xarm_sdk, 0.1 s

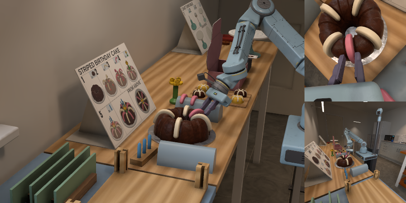R 483 201 79, 46 52 -72, 74 -67 -1, 24. Base. Camera 124 1935 753, 29 -89 -35, -95 -32 4
arm.set_servo_cartesian([483.2, 201.0, 79.1, -179.2, -44.2, 47.4])
arm.set_gripper_position(280)
base.move(0.0, 0.0, 0.0)

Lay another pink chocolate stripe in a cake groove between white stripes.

arm.set_servo_cartesian([485.4, 198.1, 88.1, -179.2, -44.2, 47.9])
base.move(0.0, -0.2, 0.0)
